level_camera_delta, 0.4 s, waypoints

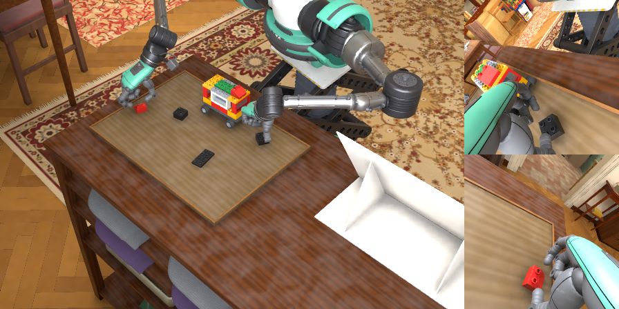R -289 1120 1352, 0 100 0, -87 -1 -49, 24, tips 16 20 107, 16 74 108, 6 43 74, -10 40 66, -21 39 60. L 73 1108 1212, -1 100 0, 27 1 -96, 23, tips 17 -20 106, 17 -73 107, 6 -44 74, -10 -41 65, -22 -39 60. Base. Camera 1969, -1 70 71, 100 1 0

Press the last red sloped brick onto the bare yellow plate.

R500515500500500500492t501506500i501495500m500500499r500500500l500500501 L500500500500500500499t500500500i500500500m500500500r500500500l500500500 B500500500
